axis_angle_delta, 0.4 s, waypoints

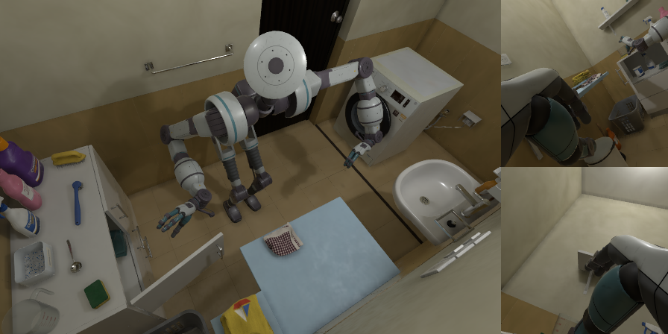R 292 -616 910, 35 -92 -18, 6 -17 98, 119, tips 22 -14 152, 30 128 154, 5 130 155. L 412 506 766, 15 -63 -76, -21 74 -65, 24, tips 21 -36 153, 30 -80 154, 6 -81 154. Base. Camera 813 -607 2055, -45 36 -82, 55 83 6

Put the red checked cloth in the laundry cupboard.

right position: 9.8 11.5 5.1; rotation: -0.36 -0.16 0.92 22.5; thumb: 0.0 0.0 0.1; index: 0.0 0.1 0.0; middle: 0.0 0.0 0.0
left thumb: 0.0 0.0 0.0; index: 0.0 -0.1 0.0
base: 0.0 0.0 0.0
